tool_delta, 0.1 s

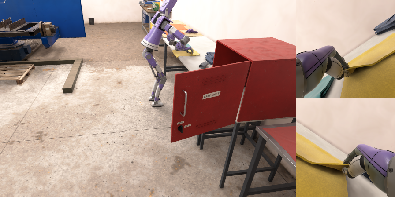R 598 906 2865, 61 79 10, 78 -62 11, 0, tips 15 44 122, 21 59 125, 4 58 125, -12 54 122. L 542 904 3098, 61 79 9, -78 61 -12, 0, tips 13 -39 125, 22 -52 126, 3 -53 126, -13 -51 122. Base. Camera 1742, 0 50 87, 100 0 0

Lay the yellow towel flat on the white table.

R499501498500499499510t500488502i500503500m500504500r500508500 L500499498500500500505t503503499i499492498m501494499r500493500
